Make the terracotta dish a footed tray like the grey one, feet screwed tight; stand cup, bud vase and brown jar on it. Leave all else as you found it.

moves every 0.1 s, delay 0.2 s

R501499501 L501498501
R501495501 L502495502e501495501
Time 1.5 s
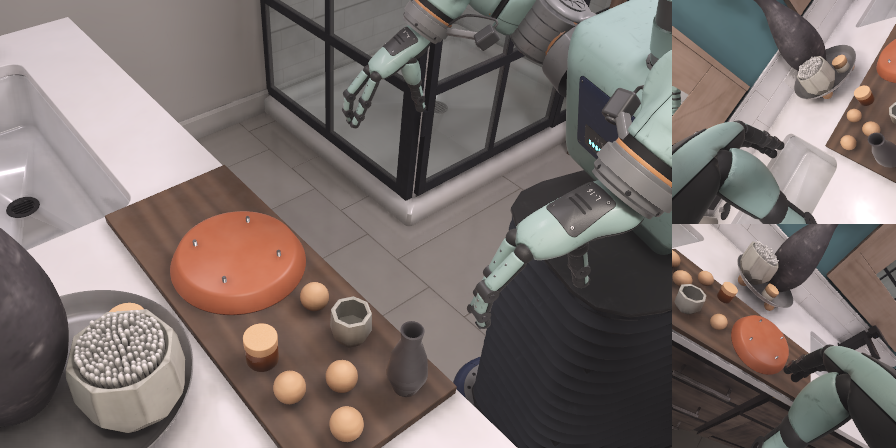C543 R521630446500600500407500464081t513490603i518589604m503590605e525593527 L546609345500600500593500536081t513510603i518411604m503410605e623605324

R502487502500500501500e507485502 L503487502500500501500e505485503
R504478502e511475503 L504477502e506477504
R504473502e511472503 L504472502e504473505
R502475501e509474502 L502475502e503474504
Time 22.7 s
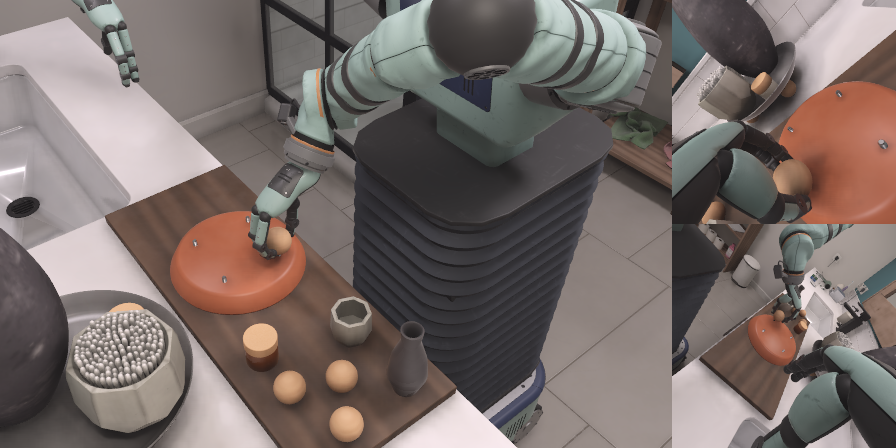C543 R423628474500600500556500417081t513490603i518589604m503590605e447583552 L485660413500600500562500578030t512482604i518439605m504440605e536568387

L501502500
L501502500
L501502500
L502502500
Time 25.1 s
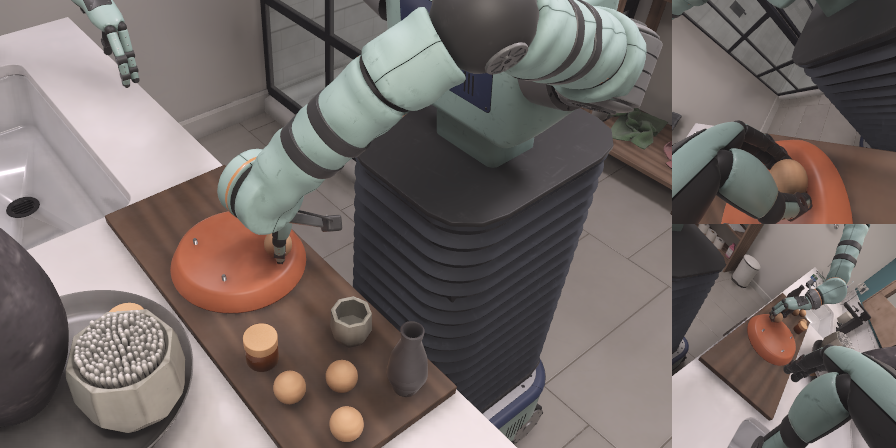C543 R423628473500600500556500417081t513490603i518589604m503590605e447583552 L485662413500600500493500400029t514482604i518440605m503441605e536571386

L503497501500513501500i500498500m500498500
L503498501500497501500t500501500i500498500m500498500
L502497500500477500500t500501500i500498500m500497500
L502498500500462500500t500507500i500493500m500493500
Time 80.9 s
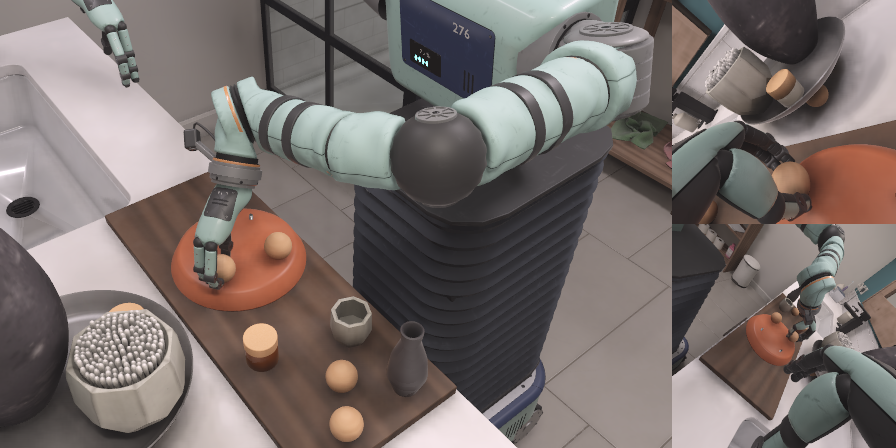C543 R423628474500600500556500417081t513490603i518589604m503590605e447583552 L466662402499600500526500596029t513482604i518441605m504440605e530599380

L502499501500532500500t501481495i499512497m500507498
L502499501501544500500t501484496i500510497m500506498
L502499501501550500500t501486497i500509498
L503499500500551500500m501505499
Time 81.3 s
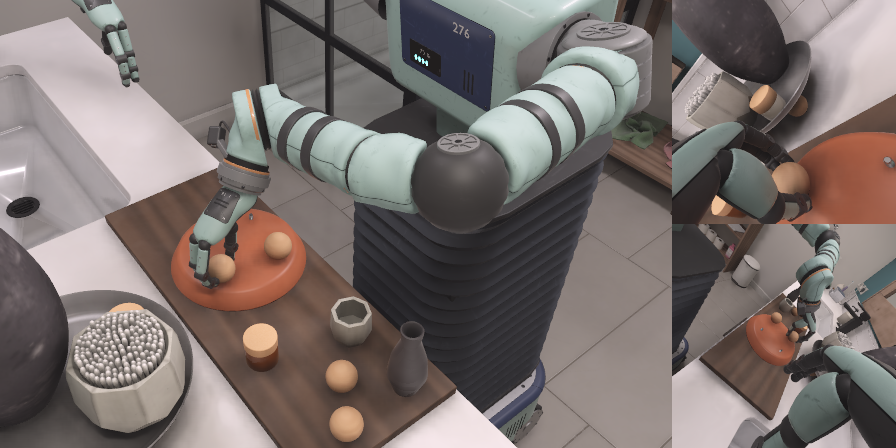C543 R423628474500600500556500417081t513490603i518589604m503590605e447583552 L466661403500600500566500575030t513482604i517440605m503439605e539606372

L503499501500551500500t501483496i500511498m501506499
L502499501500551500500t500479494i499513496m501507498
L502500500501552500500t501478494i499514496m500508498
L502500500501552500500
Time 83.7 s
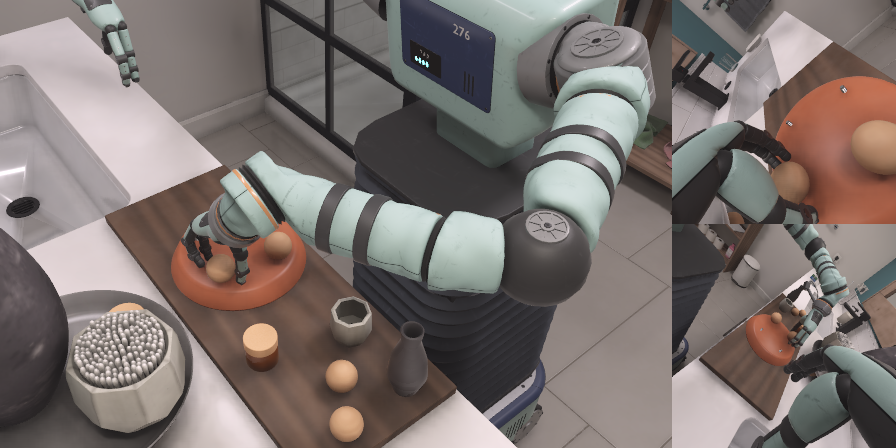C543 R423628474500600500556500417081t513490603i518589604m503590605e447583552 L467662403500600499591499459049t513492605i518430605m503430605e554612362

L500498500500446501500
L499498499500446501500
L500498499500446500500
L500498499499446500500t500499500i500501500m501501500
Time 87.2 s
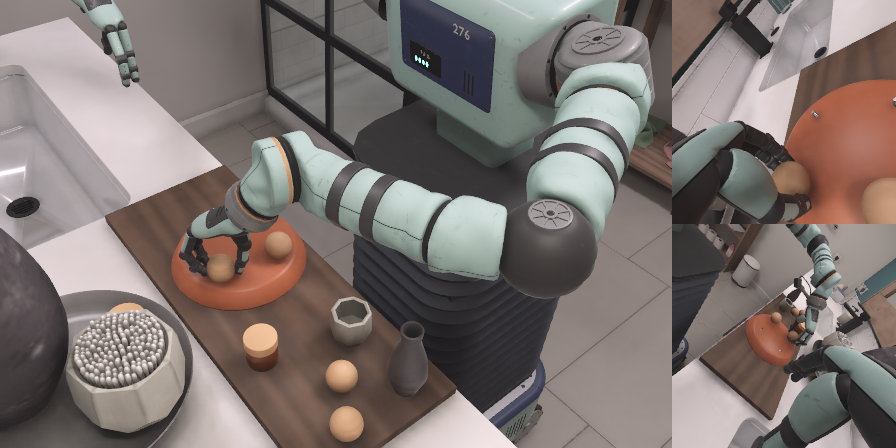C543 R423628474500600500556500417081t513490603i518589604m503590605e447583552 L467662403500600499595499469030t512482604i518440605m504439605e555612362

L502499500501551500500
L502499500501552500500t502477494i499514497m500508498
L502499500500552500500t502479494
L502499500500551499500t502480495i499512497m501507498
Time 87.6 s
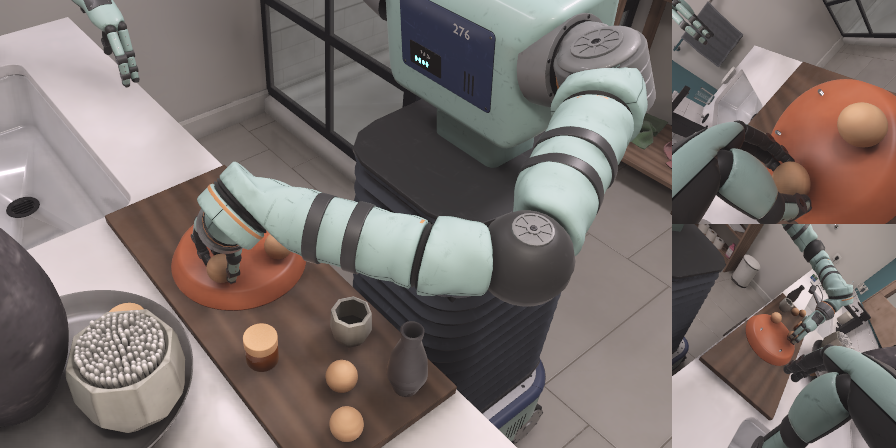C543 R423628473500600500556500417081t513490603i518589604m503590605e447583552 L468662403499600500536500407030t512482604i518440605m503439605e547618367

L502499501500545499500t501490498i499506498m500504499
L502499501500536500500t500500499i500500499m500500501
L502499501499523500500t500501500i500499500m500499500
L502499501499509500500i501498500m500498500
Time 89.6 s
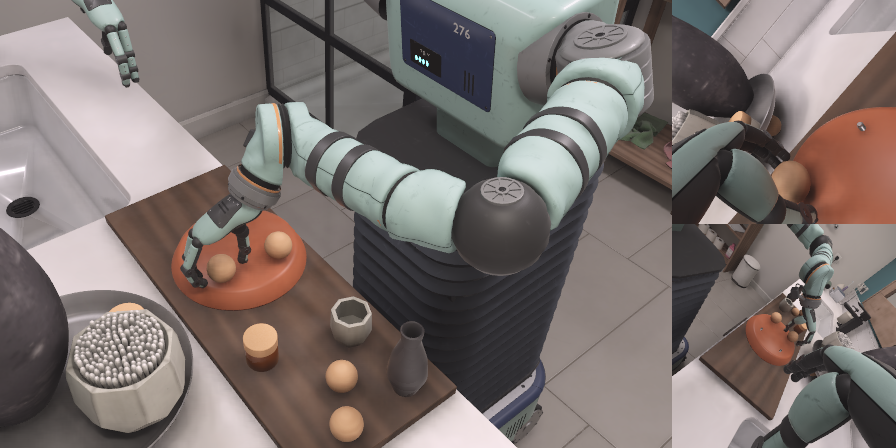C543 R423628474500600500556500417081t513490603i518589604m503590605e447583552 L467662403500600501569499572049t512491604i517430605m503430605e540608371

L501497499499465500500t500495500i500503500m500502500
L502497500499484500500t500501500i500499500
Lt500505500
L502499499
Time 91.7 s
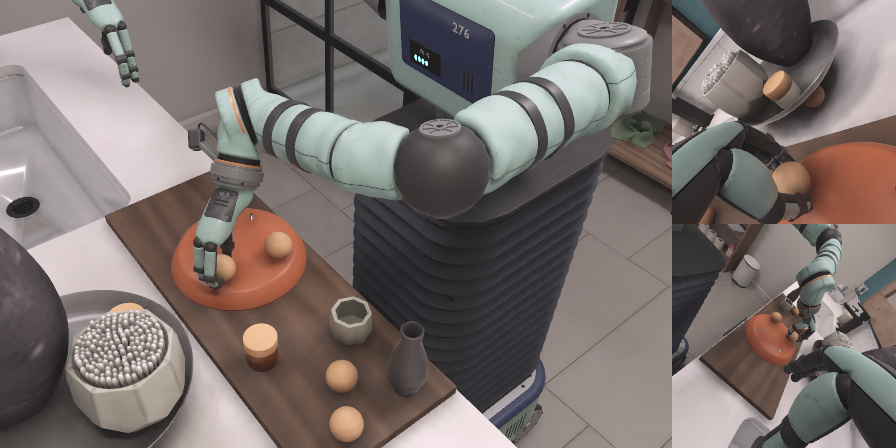C543 R423628474500600500556500417081t513490603i518589604m503590605e447583552 L467662402500600500544500590030t513483605i518440605m503440605e533603377

L502499501500550500500t500484496i499509497m500506498
L502500501500551500500i499509498
L502500501500552500500t501483496i499511497
L503499501501552500500t501477494i499515497m501508498
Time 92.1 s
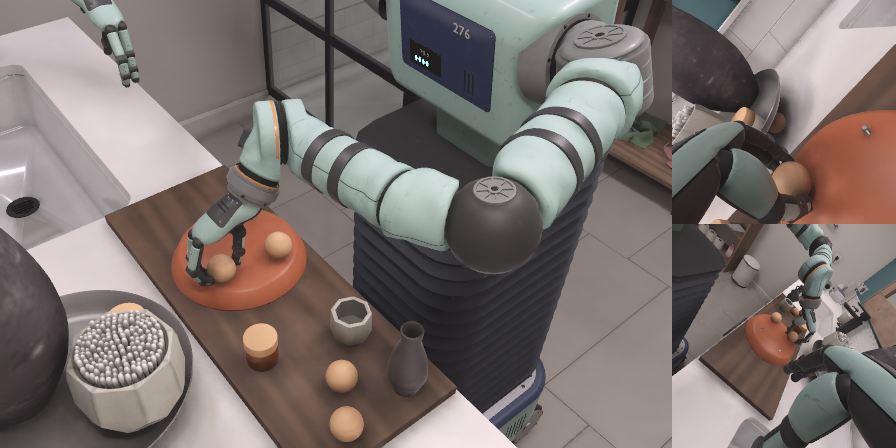C543 R423628473500600500556500417081t513490603i518589604m503590605e447583552 L467662403501600499593500537031t513483604i518440605m503440605e546612367

L503499501501552500500t502473492i499518495m501510497
L502499500501551500500t502472491m501511496
L502499499501551500500t502473492
L502499499500551501500t502475492i500516495m500510497
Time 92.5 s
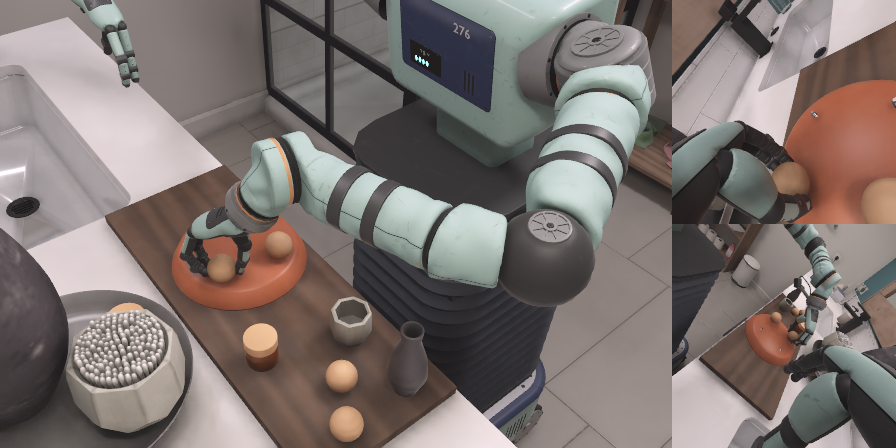C543 R423628474500600500556500417081t513490603i518589604m503590605e447583552 L467662403501600499595499469030t513482604i517440605m503440605e555615362

L502499499500552501500t501476493m500509497
L502499500501552500500t501478494i500514496m500509498
L501499500501551499500t501479495i499513497m501508498
L501499500500551499500t501481495i499512497
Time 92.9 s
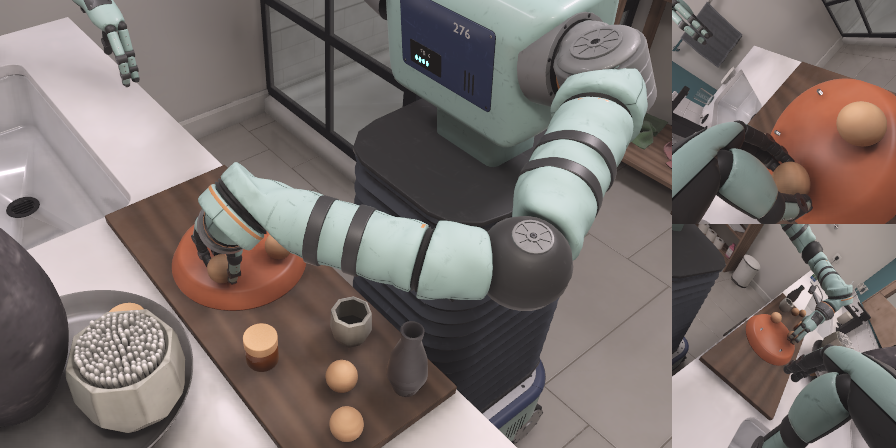C543 R423628474500600500556500417081t513490603i518589604m503590605e447583552 L468662403500600500545500411030t513483604i518440605m503440605e548620367

L502499500500545500500t500490498i500506499m500504499
L502499500499536500500t499500500i501500500m499500500
L502498500499523500500t499501500i500499500m500499500
L502496500t499501500i500499500m500498500
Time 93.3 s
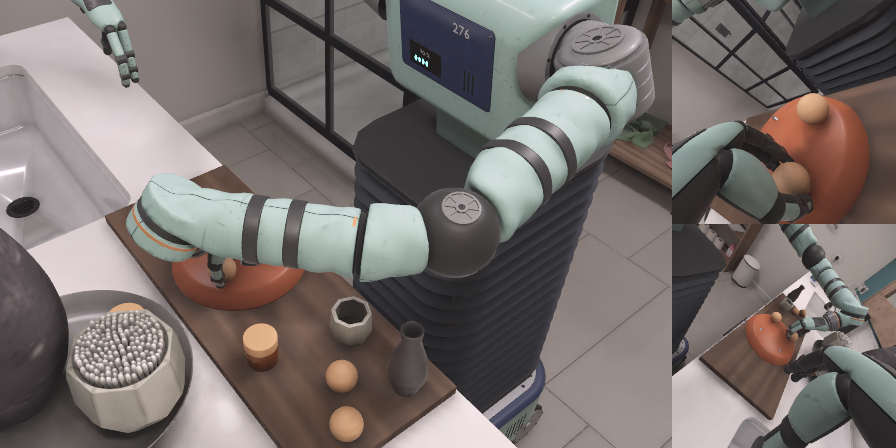C543 R423628474500600500556500417081t513490603i518589604m503590605e447583552 L468662402500600501480500402032t514484605i518439605m503440605e533619378

L502496500499491500500t499501500i500498500m500497500
L502497500499472500500t500502500i500497500m500496500
L502498500500459500500t500508500i500491500m500492500
L501498500501452501500i500493500
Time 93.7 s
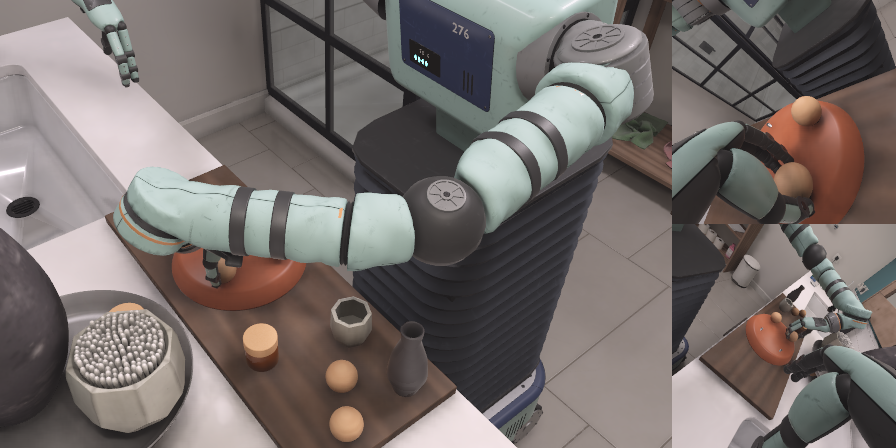C543 R423628474500600500556500417081t513490603i518589604m503590605e448583552 L468661403500600499492499400037t513486605i518437605m503437605e535619376

L501498501501448501500t500504500
L501498501500447500500m501498500e531492479
L500498501500448500500
L500498501501448501500
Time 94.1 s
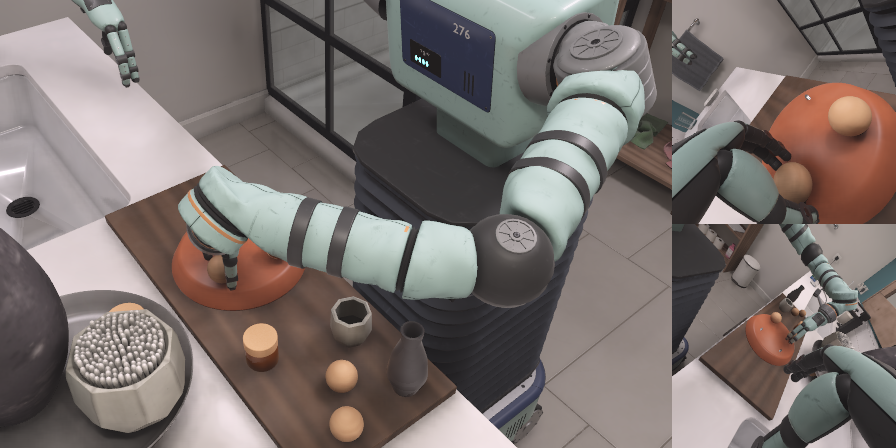C543 R423628473500600500556500417081t513490603i518589604m503590605e447583552 L468661403501600499563499422050t513492605i518430605m503430605e550619365

L501498500501448502500
L501497500500449501500
L500497500500449500500
L499498500500448501500
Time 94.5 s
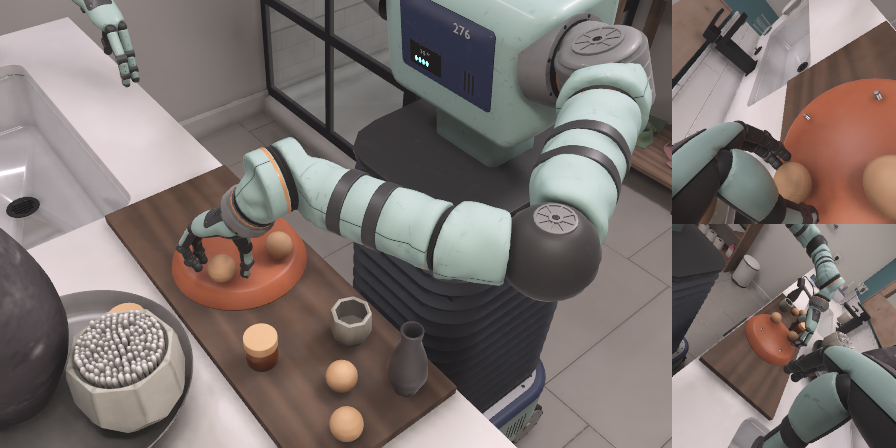C543 R423628474500600500556500417081t513490603i518589604m503590605e447583552 L468661403501600500600499500050t513492605i518430605m504430605e554611362

L499498500500447501500
L500498499500447500500i499500500m500501500
L501498499499451500500t500499500i499501500
L501498499499455500500t500490499i499506499m500503499
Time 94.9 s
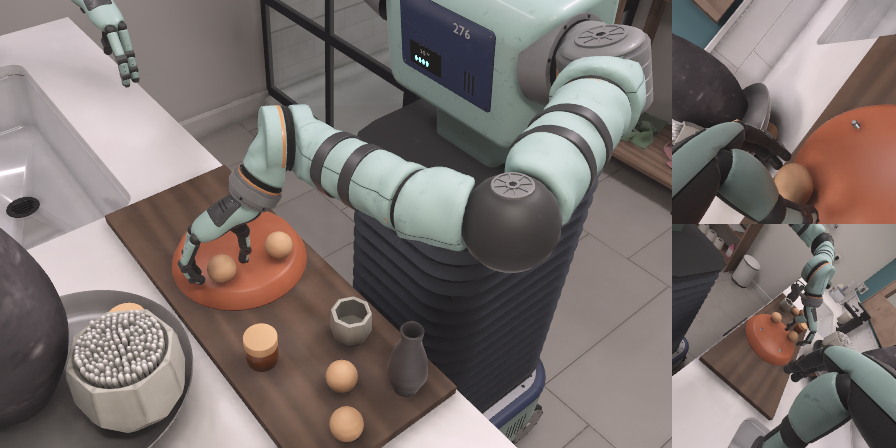C543 R423628474500600500556500417081t513490603i518589604m503590605e447583552 L467661403500600501577499564050t513492605i518430605m504430605e542606369

L502497499499468500500t500498500i500502500m500502500
L502497500499486499500t500492499i500505500m500504500
Lt500502500i500499500m500500501
L502499500500500500500
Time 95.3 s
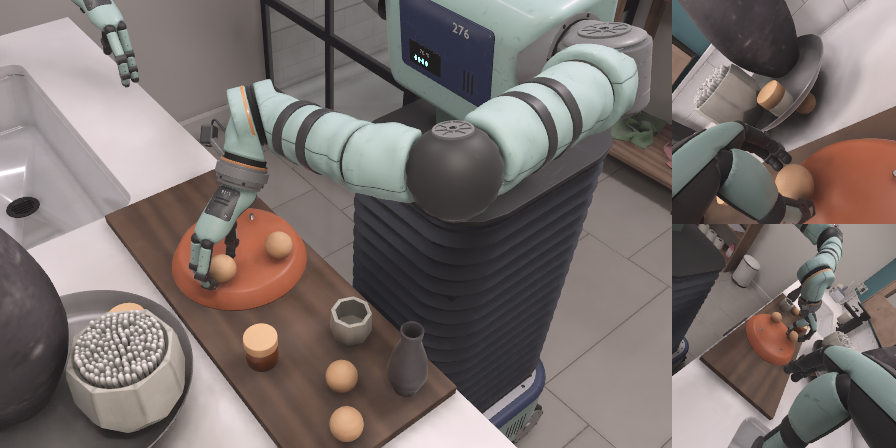C543 R423628474500600500556500417081t513490603i518589604m503590605e447583552 L467660402499600500540500592041t513487604i517434605m504433605e533600377

Lm500499500
Lt499500500i501500500m500501499
L502499500t500496500i500502500m500502499
L504498499t500491499i500505500m500503499
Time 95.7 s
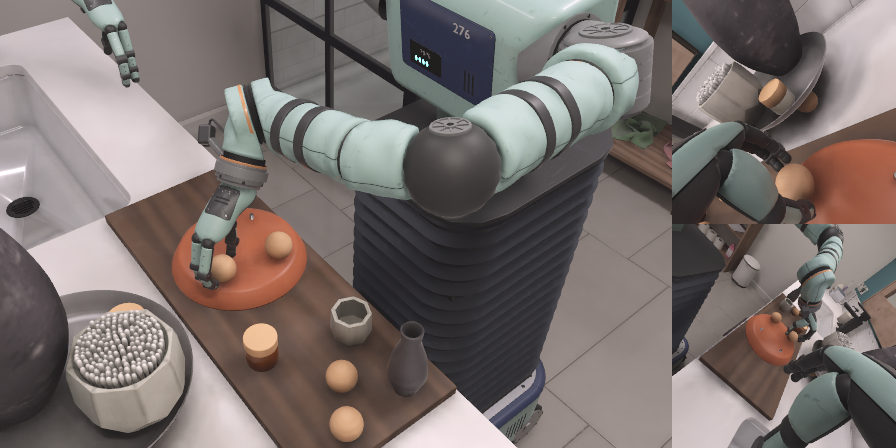C543 R423628473500600500556500417081t513490603i518589604m503590605e447583552 L467661402499600500540500592043t513488604i518433605m504433605e533600377

L505498499t500495500m500505500
Lt500499500i500504500m500509500
Lt500502500i500504500m500504500
Li500499500m500504500
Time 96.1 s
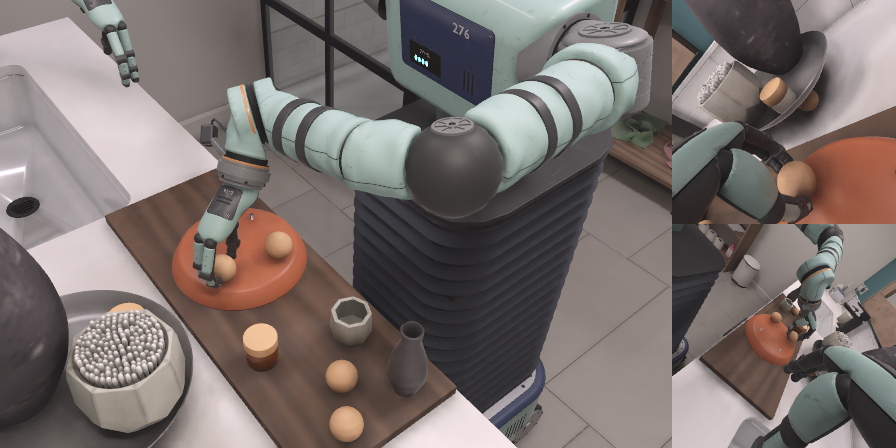C543 R423628474500600500556500417081t513490603i518589604m503590605e447583552 L468660402500600500540500592033t513484604i518437605m504440605e533600377

Lt500492499i500504500m500501500
Lt501478495i500513497m500506498
Lt502470491i499519495m500509497
Lt502476493i499516496m500508498
L501502499i499517495m500509497
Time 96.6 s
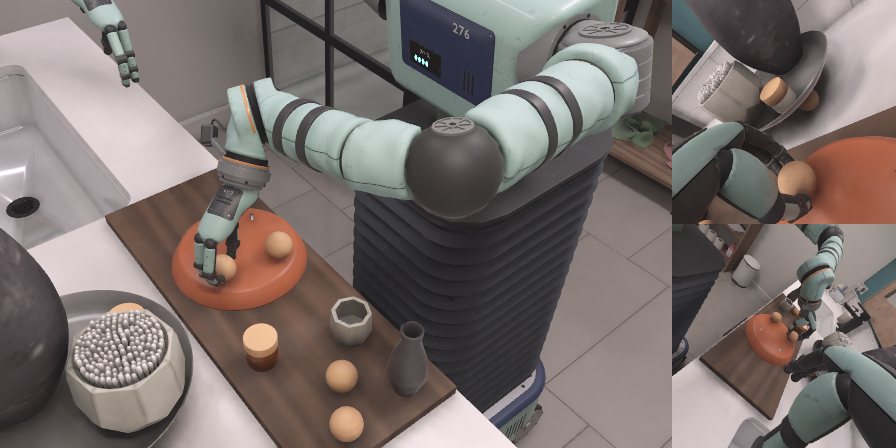C543 R423628474500600500556500417081t513490603i518589604m503590605e447583552 L468660402500600500540500592029t513481604i518439605m503441605e533600377

L502506499
L502508499t502475492m501509497
Lt502471490i499519494m501510497
Lt503468488i499521494
Lt503467487i499522493m501511497
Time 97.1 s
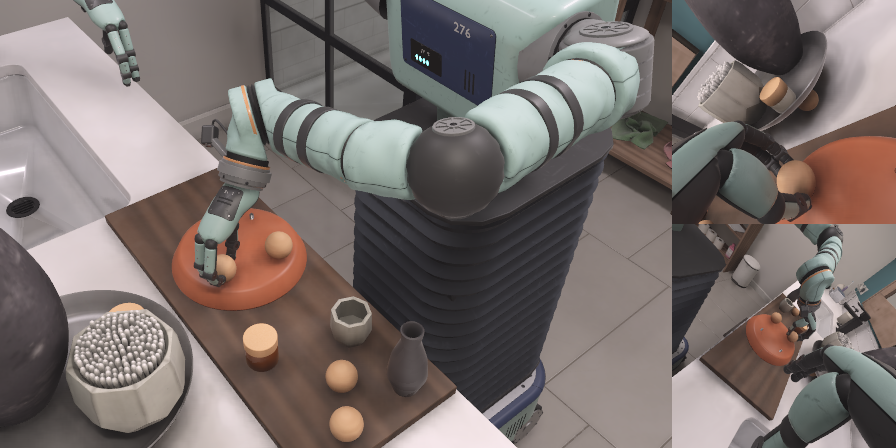C543 R424628474500600500556500417081t513490603i518589604m503590605e447583552 L468661402499600499540501592028t513481604i518439605m503442604e533600377

hold
L501507499500505499500
L501507499500513499500
L501507499501517500500
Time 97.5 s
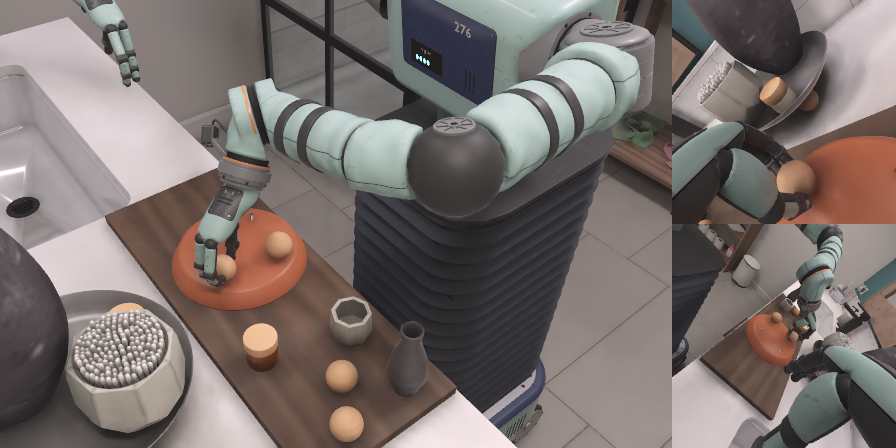C543 R424628474500600500556500417081t513490603i518589604m503590605e447583552 L468661402500600499545501589028t514481604i518439605m503441605e534601376

L501507499501519500500
L501507499500519500500t502469489i499520494m501510497
L500507499500519500500t501471489
L500507499500520499500t500472490i500519495m501509497
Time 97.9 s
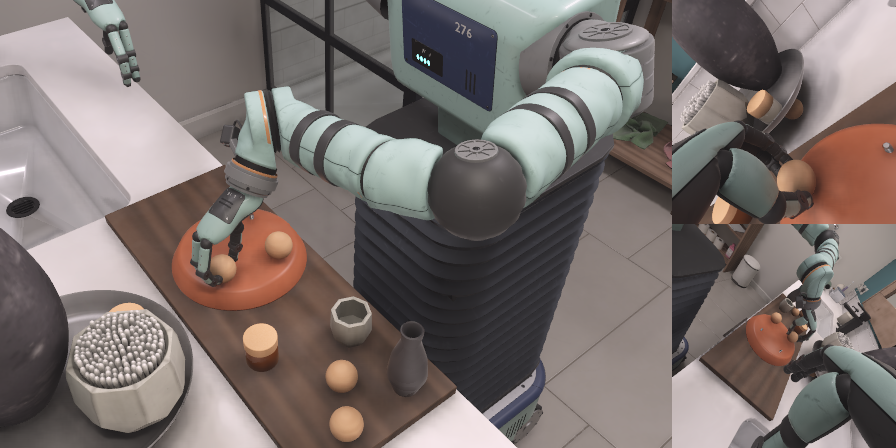C543 R424628474500600500556500417081t513490603i518589604m503590605e447583552 L468661402499600499568501574028t517481604i517439605m503442605e539604371

L500507500500520499500i501518495m501508497
L499507500501519500500i501519495
L499507501501520500500t498471490
L499507502500520500500
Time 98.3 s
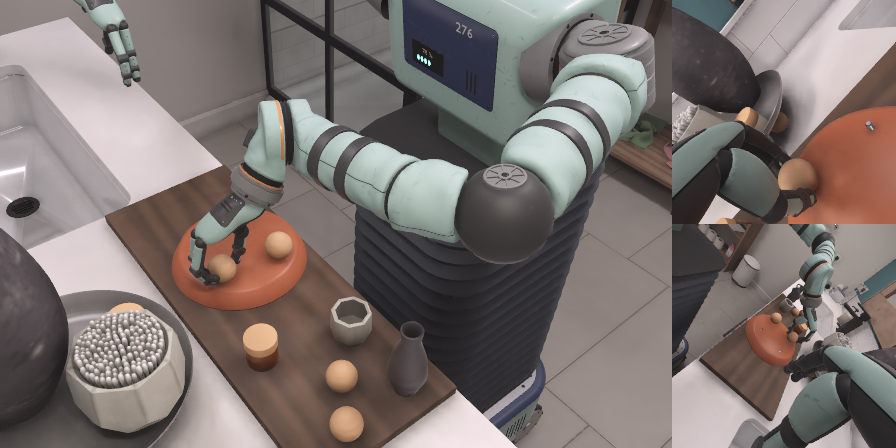C543 R424628473500600500556500417081t513490603i518589604m503590605e447583552 L468661401499600500584501555027t519481604i517439605m503443604e545608367

L499507502500520500500
L499506502500520500500t496470489i500520494
L500506502500520500500t495469489m501508498
L500506502500520500500t494469488i500521493m501508497
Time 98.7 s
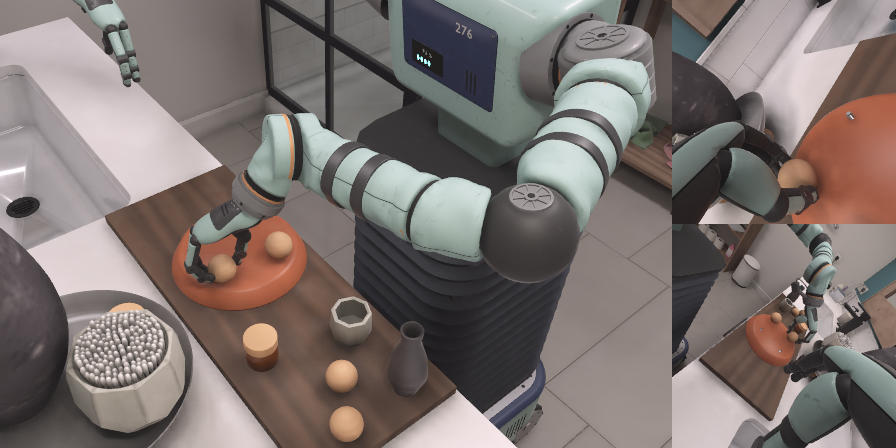C543 R424628473500600500556500417081t513490603i518589604m503590605e447583552 L468661401499600500597501525026t524480604i517439605m503444604e550610364

L500506503500520500500
L500506504500515500500t491471490i501520494m501506498
L500506504500508500500
Lt488474491
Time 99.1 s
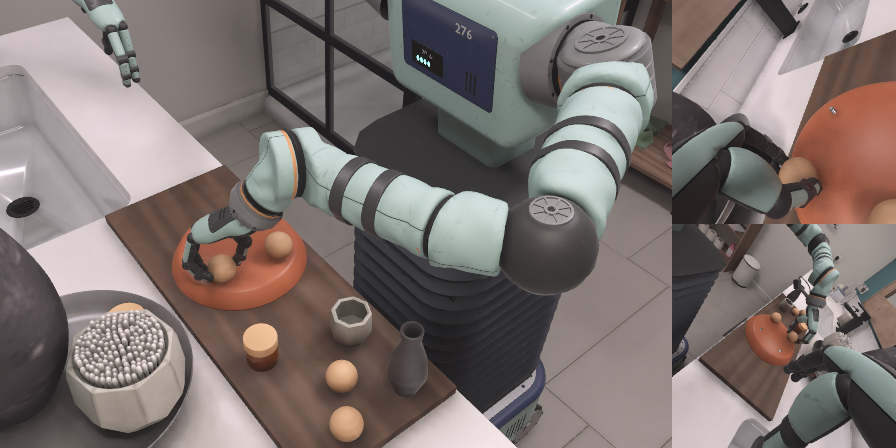C543 R424628473500600500556500417081t513490603i518589604m503590605e447583552 L467661401499600500600501503023t530478603i514440605m502446604e554611363

Lt487476492i503518495m502504498
Lt490479494i502516496m501503499
L500505505500501499500t494490499i501508499m501501500
L500504506500499499500t499500500i499500500m499500500
L500502507500498499500t500501500i500499500m500499500
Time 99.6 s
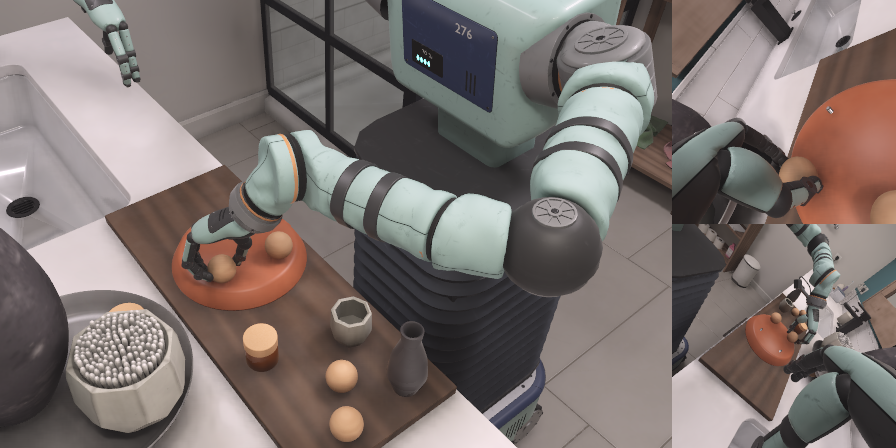C543 R424628473500600500556500417081t513490603i518589604m503590605e447583552 L467661401499600500600501503023t530478603i514439605m502446604e554611362

L500501507500497500500t500501500i500498500m500498500
L501498505500498500500t500501500m501498500
L502495503i500499500m500498500
L502489501500500500500t496508500i501493500m501490500
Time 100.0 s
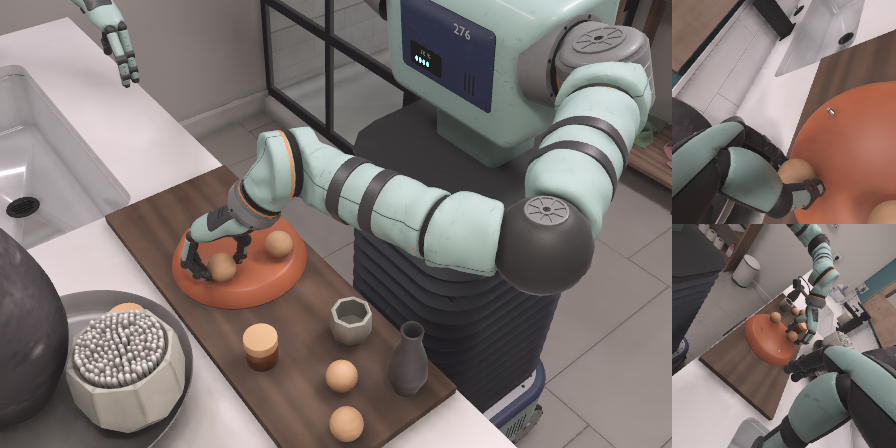C543 R423628473500600500556500417081t513490603i518589604m503590605e447583552 L467662402500600500600500507028t530481603i514437605m501444604e553611363

L503481500500498500500t489512501i502488500m501484500
L510478492500495500500t488511501i503491500m501487501
L521480481500491500500t489506501i503497500m501494501
L530486472500487500500t493502501i502501501
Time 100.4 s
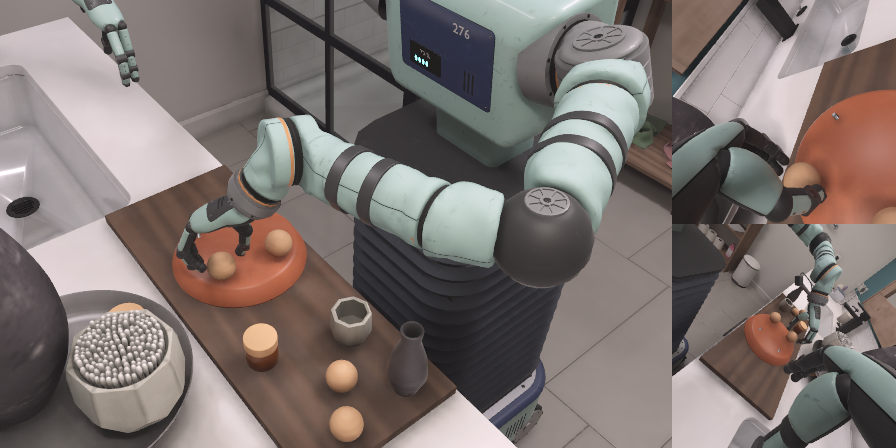C543 R423628474500600500556500417081t513490603i518589604m503590605e447583552 L469655402500600500599500511050t521491604i515427605m503429604e554606362

L535494467500486500500t495500500i501502500
L537498465500485500500t497500500
L538499465500485500500
L538500465500485499500
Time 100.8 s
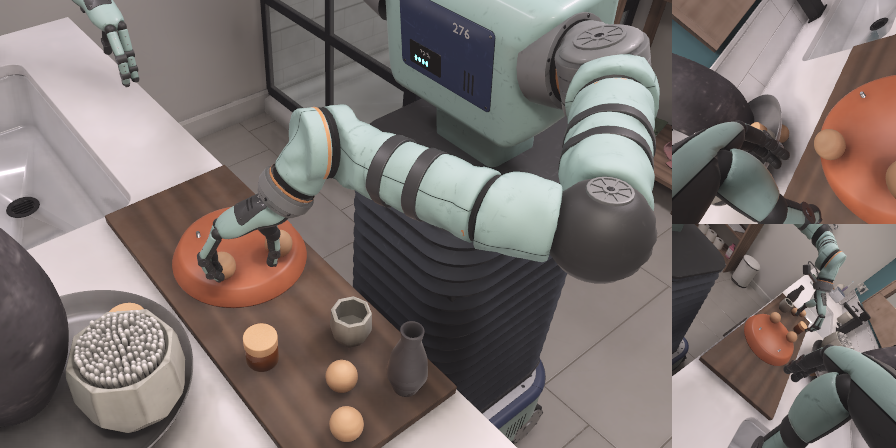C543 R423628473500600500556500417081t513490603i518589604m503590605e447583552 L483651388499600500595501531052t514493604i517429605m503428605e570602357

L538500465500484499500
L535502467500485500500
L532505471500487500500
L524508478500490499500
